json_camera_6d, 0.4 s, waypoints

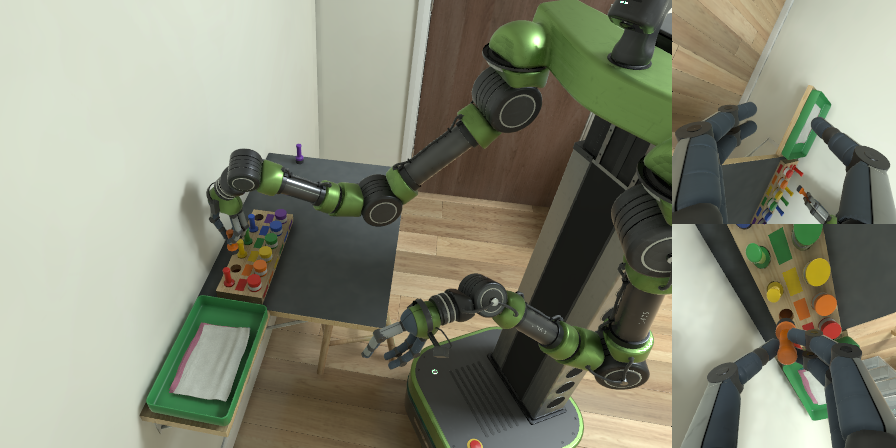R -273 29 1273, -3 77 64, 88 32 -34, 5, tips 0 -11 145, 12 12 146, -12 10 147. L 91 265 1003, -67 67 32, -67 -35 -66, 60, tips 0 39 145, 12 -38 146, -12 -38 147. Base. Camera 1045, 0 -72 -69
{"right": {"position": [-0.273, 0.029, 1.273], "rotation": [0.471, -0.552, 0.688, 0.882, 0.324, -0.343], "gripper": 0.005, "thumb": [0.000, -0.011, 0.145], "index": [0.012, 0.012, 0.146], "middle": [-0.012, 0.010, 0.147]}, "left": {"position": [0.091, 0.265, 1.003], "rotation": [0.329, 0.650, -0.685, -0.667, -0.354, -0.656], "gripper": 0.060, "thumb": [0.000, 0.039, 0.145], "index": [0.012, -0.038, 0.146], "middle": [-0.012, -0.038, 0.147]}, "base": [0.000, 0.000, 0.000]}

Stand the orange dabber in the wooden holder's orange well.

{"right": {"position": [-0.274, 0.060, 1.293], "rotation": [0.453, -0.557, 0.696, 0.891, 0.311, -0.331], "gripper": 0.000, "thumb": [0.000, -0.004, 0.142], "index": [0.012, 0.007, 0.144], "middle": [-0.012, 0.003, 0.144]}, "left": {"position": [0.091, 0.265, 1.003], "rotation": [0.329, 0.650, -0.685, -0.667, -0.354, -0.656], "gripper": 0.060, "thumb": [0.000, 0.039, 0.145], "index": [0.012, -0.038, 0.146], "middle": [-0.012, -0.038, 0.147]}, "base": [0.000, 0.000, 0.000]}
